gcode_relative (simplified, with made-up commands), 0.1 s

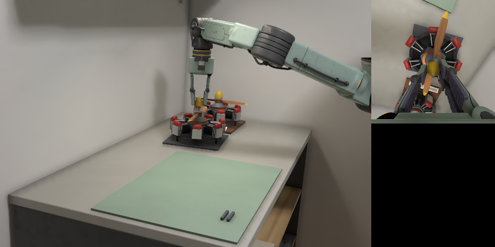R 800 -46 151, 0 0 -100, 93 36 0, 28. Base. Camera 262 1408 442, 36 -90 -24, -92 -38 5

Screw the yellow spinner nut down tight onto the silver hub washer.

G91 G1 X0.1 Y0.0 Z-1.8 A-0.1 B0.0 C0.0 S17.1
